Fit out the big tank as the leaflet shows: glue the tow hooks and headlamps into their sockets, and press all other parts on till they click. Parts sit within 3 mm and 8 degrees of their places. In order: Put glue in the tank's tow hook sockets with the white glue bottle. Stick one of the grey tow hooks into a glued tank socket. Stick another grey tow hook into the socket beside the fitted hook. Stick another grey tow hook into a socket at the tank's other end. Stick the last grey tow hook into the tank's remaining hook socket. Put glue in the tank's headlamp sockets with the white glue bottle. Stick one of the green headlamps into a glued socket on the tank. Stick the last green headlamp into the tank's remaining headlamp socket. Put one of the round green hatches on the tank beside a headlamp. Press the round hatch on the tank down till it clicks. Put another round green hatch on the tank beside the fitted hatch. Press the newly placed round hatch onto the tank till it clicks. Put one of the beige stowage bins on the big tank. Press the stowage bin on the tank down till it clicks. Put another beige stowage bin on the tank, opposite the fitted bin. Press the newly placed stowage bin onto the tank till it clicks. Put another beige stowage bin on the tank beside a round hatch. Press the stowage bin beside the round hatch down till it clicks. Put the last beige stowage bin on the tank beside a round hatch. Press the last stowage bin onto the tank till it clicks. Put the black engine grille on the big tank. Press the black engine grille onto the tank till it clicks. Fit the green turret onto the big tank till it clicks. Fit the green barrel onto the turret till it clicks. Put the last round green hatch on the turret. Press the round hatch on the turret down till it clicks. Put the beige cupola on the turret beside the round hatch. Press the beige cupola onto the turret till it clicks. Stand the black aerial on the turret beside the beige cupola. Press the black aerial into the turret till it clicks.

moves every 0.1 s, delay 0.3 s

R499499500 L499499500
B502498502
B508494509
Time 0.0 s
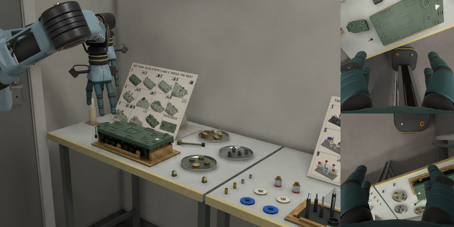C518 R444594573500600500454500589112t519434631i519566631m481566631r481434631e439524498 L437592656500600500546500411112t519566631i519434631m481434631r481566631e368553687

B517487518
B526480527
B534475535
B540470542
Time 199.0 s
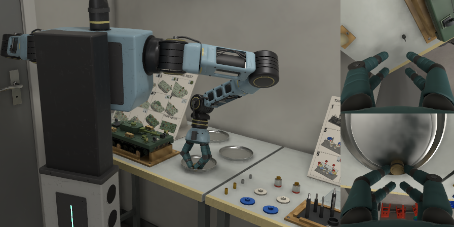C518 R520659605487595472591500459021t518481631i519519631m481512628r481489628e569565572 L409636693490599498522500402033t519525631i519475630m481475630r481524630e348561661

R483457514500502500500t500504499i500494498m500502501r500498501 L503508494499492504500
R472450524500503500500t500503499i500495498m500503501r500497501 L503508494499491504500
R462451533500504501500i500496499m500504501r500497501e495489539 L502509495499491504500
R455457538499505501500t500502499r500497501e490489553 L503509495498492504500
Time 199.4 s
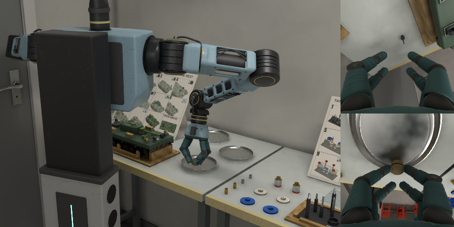C518 R519653606487595472591500458021t518481631i519519631m481512629r481490628e569563571 L410639692485599495531500405038t519527631i519473631m481473631r481527631e352563663

R451464542499506501500t500503499i500494498m500501500r500499500 L503509496498493504500
R448469544499506500500t500505498i500492497m500498499r500502499 L503508495498493504500
R446473545500506500500i500491497m500497499r500503499 L502508496499493504500
R444476545500507501500t500506498m500496499r500504499 L502507495499494503500
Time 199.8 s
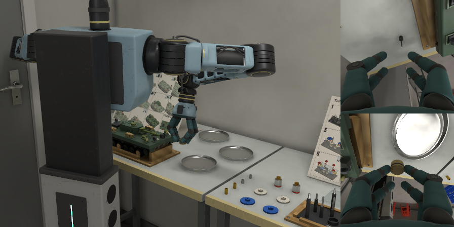C518 R506637618486595473589500454022t518481631i519519631m481515630r481487630e568560582 L411642690480598491541500409038t519527631i519473631m481473631r481527631e355565665

R444480547501507501500 L502507496499494503500
R443484548501507501500 L502506496499495502500
R443489548501507501500e450499549 L502505496499495502500
R443494547501507501500 L502505497499496502500
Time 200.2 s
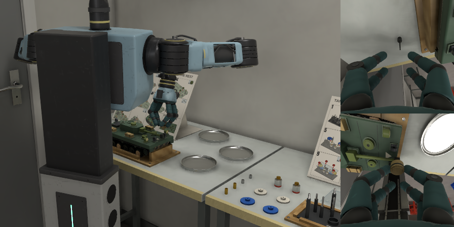C518 R487627634484595473585499447021t518482631i519519631m481512629r481490629e559558604 L412645689477596487548500412038t519527631i519473631m481473631r481527631e359566667

R446502545501507501500 L502504497499496502500
R452509540502506501500 L502504497499497501500
R465516529 L501503497499498501500
R478519518502503501500 L501502498
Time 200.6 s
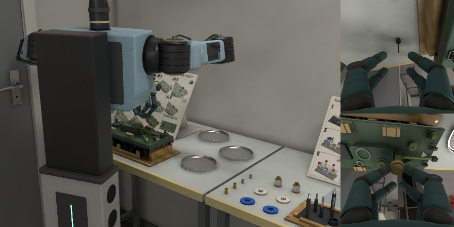C518 R467624651482595474580499441021t518482631i519519631m481511629r481491628e542558621 L413648688475596484553500415038t519527631i519473631m481473631r481527631e361568668

R490515508 L501501498500499501500
hold
hold
hold
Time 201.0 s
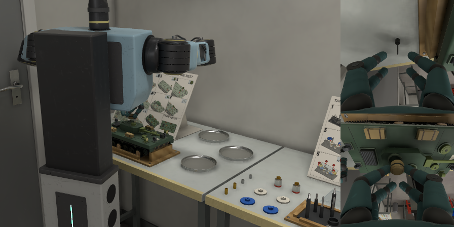C518 R455630661481595475578499437021t518482631i519519631m481511629r481491628e527562629 L413649687474595483555500417038t519527631i519473631m481473631r481527631e362569668

L500499499
hold
R501500499500500500500
R501501499499500500500
R501502499
